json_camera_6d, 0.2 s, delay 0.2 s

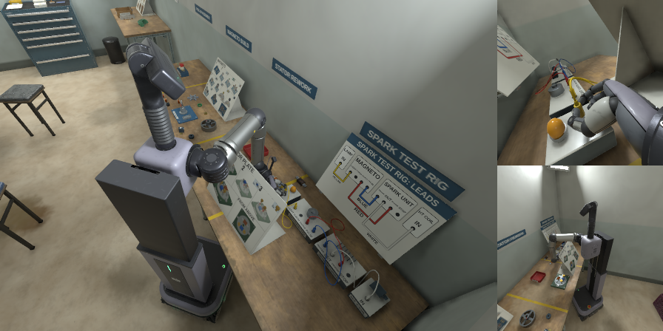R 187 127 1138, 90 41 15, -20 69 -69, 3, tips 15 27 90, 15 48 91, 5 38 53, -9 36 47. Base. Camera 986, 3 -68 -73
{"arm": {"position": [0.187, 0.127, 1.138], "rotation": [0.393, -0.589, -0.706, -0.201, 0.695, -0.691], "gripper": 0.003, "thumb": [0.015, 0.027, 0.090], "index": [0.015, 0.048, 0.091], "middle": [0.005, 0.038, 0.053], "ring": [-0.009, 0.036, 0.047]}, "base": [0.000, 0.000, 0.000]}

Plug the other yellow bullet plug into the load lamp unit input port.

{"arm": {"position": [0.187, 0.133, 1.143], "rotation": [0.392, -0.589, -0.706, -0.201, 0.695, -0.691], "gripper": 0.000, "thumb": [0.016, 0.034, 0.087], "index": [0.017, 0.040, 0.087], "middle": [0.005, 0.038, 0.053], "ring": [-0.009, 0.036, 0.047]}, "base": [0.000, 0.000, 0.000]}
